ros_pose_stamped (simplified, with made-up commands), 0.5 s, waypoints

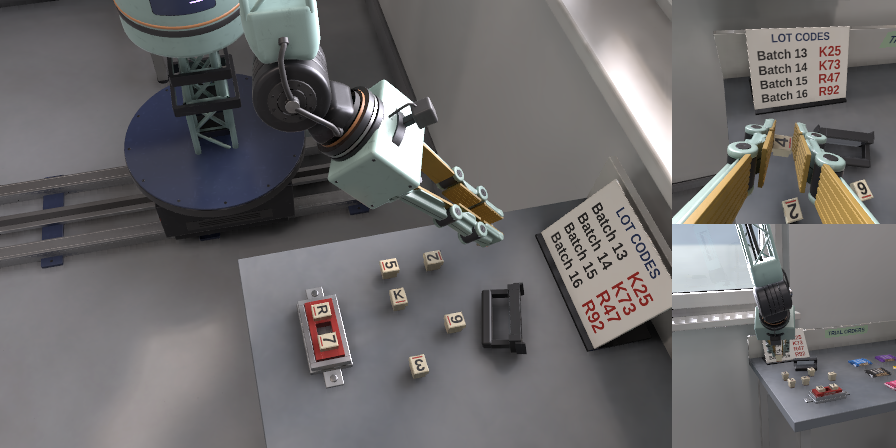R 804 361 93, 26 70 -66, 94 -35 0, 23. Camera 1249 54 836, -54 13 -83, 21 98 1
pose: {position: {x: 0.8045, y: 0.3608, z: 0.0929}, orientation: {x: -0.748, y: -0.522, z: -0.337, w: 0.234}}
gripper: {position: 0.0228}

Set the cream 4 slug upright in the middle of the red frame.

pose: {position: {x: 0.8382, y: 0.2489, z: 0.1095}, orientation: {x: -0.867, y: -0.283, z: -0.389, w: 0.127}}
gripper: {position: 0.0172}
